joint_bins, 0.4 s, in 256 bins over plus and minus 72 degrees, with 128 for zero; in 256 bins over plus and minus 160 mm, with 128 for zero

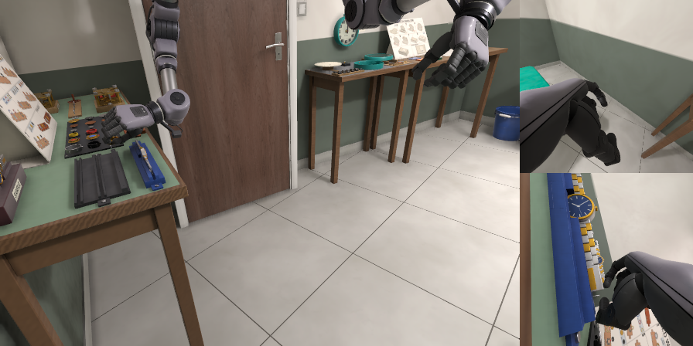R joints -33 15 78 -86 -67 93, 191 -527 904, -11 -84 -53, 76 -42 51, 9, tips 16 27 109, 22 60 110, 5 44 74, -11 40 66, -27 37 59. L joints 33 0 75 42 -83 -2, 608 107 1057, -28 -57 -77, -93 36 7, 32, tips 15 -14 109, 24 -79 111, 5 -43 74, -11 -40 66, -27 -38 59. Torso joints 633. Base. Camera 1073 -353 1197, -85 25 -47, 31 95 -6

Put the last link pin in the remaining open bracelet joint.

121 131 145 136 125 117 9 128 130 128 128 128 128 128 128 128 128 128 128 128 128 128 128 128 128 128 128 128 86 128 128 128 128 128 128 128 128 128 128 128 128 128 128 128 128 128 128 128
